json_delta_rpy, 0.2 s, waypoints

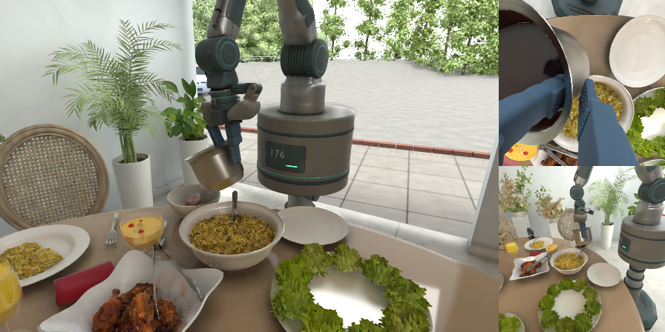R 436 -7 195, -10 8 -99, 1 100 8, 12. Camera 1035 422 438, -79 -51 -34, -54 84 -1

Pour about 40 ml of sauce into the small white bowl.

{"arm": {"position": {"x": 3.2, "y": -7.5, "z": 2.7}, "rotation": {"roll": 2.0, "pitch": 0.3, "yaw": 0.0}, "grip": 0.09}}
